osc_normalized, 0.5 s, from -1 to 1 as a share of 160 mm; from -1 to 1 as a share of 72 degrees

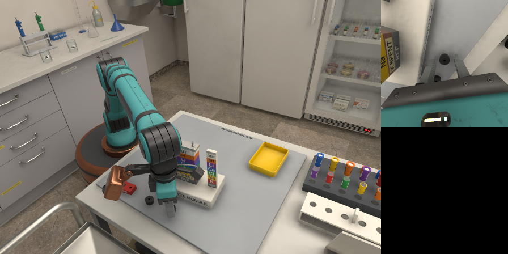R 1006 -88 36, 0 0 -100, 91 -42 0, 44. Camera 1478 -254 649, -72 38 -58, 50 86 -7

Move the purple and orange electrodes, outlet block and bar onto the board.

[-0.237, -0.039, 0.504, 0.106, -0.060, -0.144, 0.20]
